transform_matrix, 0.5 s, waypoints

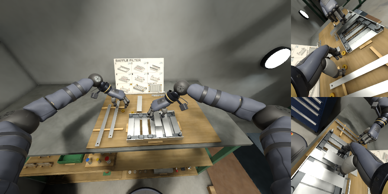R 483 -70 941, -3 -1 -100, -4 100 -1, 30, tips 15 23 124, 24 68 125, 6 69 125, -10 41 56, -22 41 51. L 583 158 934, 1 -2 -100, -4 100 -2, 40, tips 15 -19 125, 24 -74 126, 6 -74 126, -10 -40 66, -21 -39 60. Base. Camera 135 0 1400, 76 0 -65, -1 -100 0
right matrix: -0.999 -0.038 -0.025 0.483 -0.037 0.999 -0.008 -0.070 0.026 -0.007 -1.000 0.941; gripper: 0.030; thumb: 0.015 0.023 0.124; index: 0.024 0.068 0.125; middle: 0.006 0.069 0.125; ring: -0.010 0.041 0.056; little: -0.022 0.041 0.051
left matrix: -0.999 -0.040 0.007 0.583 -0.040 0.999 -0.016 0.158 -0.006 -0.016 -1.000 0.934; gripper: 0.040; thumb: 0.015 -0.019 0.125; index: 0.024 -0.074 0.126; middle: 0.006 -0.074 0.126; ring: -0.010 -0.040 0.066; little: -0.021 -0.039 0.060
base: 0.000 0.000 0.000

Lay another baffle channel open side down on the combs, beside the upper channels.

right matrix: -0.998 -0.050 -0.044 0.441 -0.050 0.999 -0.005 -0.028 0.044 -0.003 -0.999 0.921; gripper: 0.015; thumb: 0.018 0.053 0.114; index: 0.022 0.052 0.120; middle: 0.006 0.055 0.120; ring: -0.011 0.043 0.056; little: -0.021 0.041 0.051
left matrix: -0.999 -0.041 0.004 0.621 -0.042 0.999 -0.003 0.254 -0.004 -0.004 -1.000 0.904; gripper: 0.039; thumb: 0.015 -0.020 0.125; index: 0.024 -0.074 0.125
